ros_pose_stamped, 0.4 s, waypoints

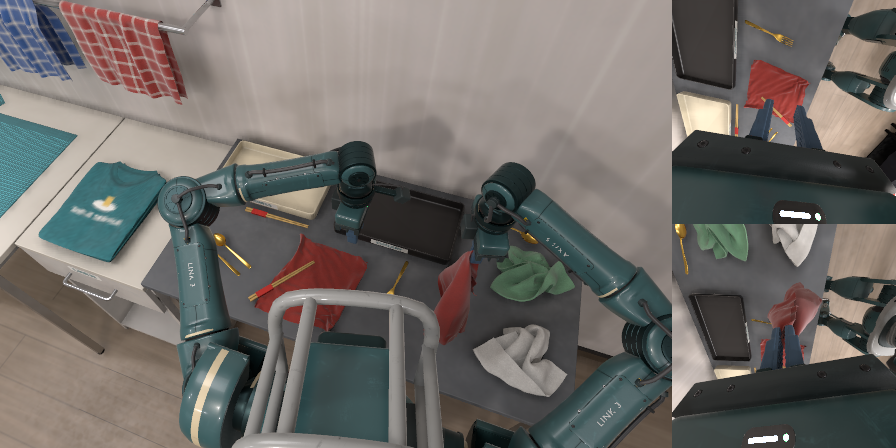R 426 -128 374, 1 0 -100, -97 -24 -1, 6. L 424 114 344, 1 0 -100, -100 0 -1, 30. Base. Camera -57 -35 1122, 52 21 -83, 33 -94 -3
right_pose: {position: {x: 0.4261, y: -0.1282, z: 0.3740}, orientation: {x: -0.789, y: 0.615, z: -0.004, w: 0.002}}
right_gripper: {position: 0.0057}
left_pose: {position: {x: 0.4244, y: 0.1139, z: 0.3438}, orientation: {x: -0.707, y: 0.707, z: -0.002, w: 0.002}}
left_gripper: {position: 0.0297}
base: {forward: 0.0000, left: 0.0000, turn_left: 0.000}

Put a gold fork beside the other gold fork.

right_pose: {position: {x: 0.4293, y: -0.1263, z: 0.3728}, orientation: {x: -0.789, y: 0.615, z: -0.003, w: -0.001}}
right_gripper: {position: 0.0034}
left_pose: {position: {x: 0.4274, y: 0.1165, z: 0.3416}, orientation: {x: -0.707, y: 0.707, z: -0.001, w: 0.000}}
base: {forward: 0.0021, left: 0.0013, turn_left: 0.000}
